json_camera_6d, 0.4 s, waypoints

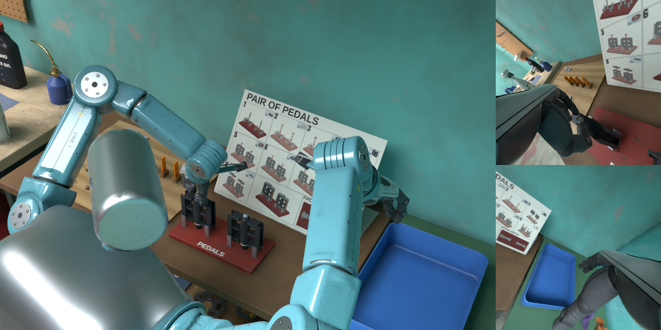R 213 107 1031, -1 80 60, 83 -33 45, 96, tips 15 -12 123, 21 106 124, 4 106 125. L -127 82 1462, -1 79 61, 49 53 -69, 11, tips 18 -28 106, 17 -65 108, 7 -44 74. Base. Camera 1067, 1 -80 -60
{"right": {"position": [0.213, 0.107, 1.031], "rotation": [-0.559, -0.507, 0.656, 0.829, -0.331, 0.451], "gripper": 0.096, "thumb": [0.015, -0.012, 0.123], "index": [0.021, 0.106, 0.124], "middle": [0.004, 0.106, 0.125]}, "left": {"position": [-0.127, 0.082, 1.462], "rotation": [0.871, -0.291, 0.396, 0.492, 0.533, -0.689], "gripper": 0.011, "thumb": [0.018, -0.028, 0.106], "index": [0.017, -0.065, 0.108], "middle": [0.007, -0.044, 0.074]}, "base": [0.000, 0.000, 0.000]}

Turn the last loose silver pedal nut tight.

{"right": {"position": [0.213, 0.107, 1.031], "rotation": [-0.559, -0.507, 0.656, 0.829, -0.331, 0.451], "gripper": 0.096, "thumb": [0.015, -0.012, 0.123], "index": [0.021, 0.106, 0.124], "middle": [0.004, 0.106, 0.125]}, "left": {"position": [-0.128, 0.082, 1.462], "rotation": [0.870, -0.291, 0.398, 0.493, 0.532, -0.688], "gripper": 0.008, "thumb": [0.018, -0.032, 0.106], "index": [0.018, -0.061, 0.107], "middle": [0.007, -0.043, 0.074]}, "base": [0.000, 0.000, 0.000]}
